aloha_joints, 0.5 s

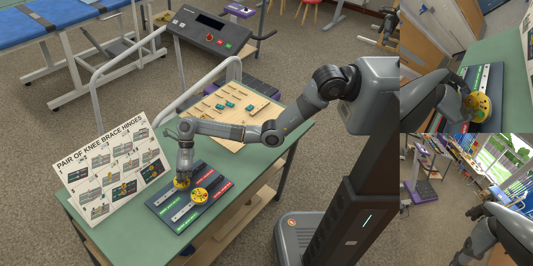R joints 86 79 -53 120 -102 99 -102, 473 -153 475, 0 -1 -100, 94 -34 0, 96, tips 17 -13 122, 29 106 123, 6 107 125, -18 107 121. L joints -1 27 74 66 -28 -98 99, 1 743 87, 0 0 -100, 100 -3 0, 20, tips 17 -21 124, 26 -71 125, 6 -44 75, -13 -40 66. Torso joints 770. Base. Camera -824 679 1142, 72 -1 -70, -1 -100 0
[-0.019, 0.463, 1.295, 1.150, -0.495, -1.714, 1.733, 0.20, 0.017, -0.021, 0.124, 0.026, -0.071, 0.125, 0.006, -0.044, 0.075, -0.013, -0.040, 0.066, 1.502, 1.378, -0.921, 2.100, -1.788, 1.730, -1.786, 1.00, 0.017, -0.013, 0.122, 0.029, 0.106, 0.123, 0.006, 0.107, 0.125, -0.018, 0.107, 0.121, 0.770, 0.000, 0.000, 0.000]

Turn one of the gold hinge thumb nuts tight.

[-0.006, 0.484, 1.299, 1.115, -0.504, -1.735, 1.770, 0.21, 0.017, -0.021, 0.124, 0.025, -0.070, 0.125, 0.006, -0.044, 0.075, -0.013, -0.041, 0.066, 1.503, 1.375, -0.922, 2.098, -1.788, 1.732, -1.786, 1.00, 0.017, -0.013, 0.122, 0.029, 0.106, 0.124, 0.006, 0.107, 0.125, -0.018, 0.107, 0.121, 0.770, 0.000, 0.000, 0.000]
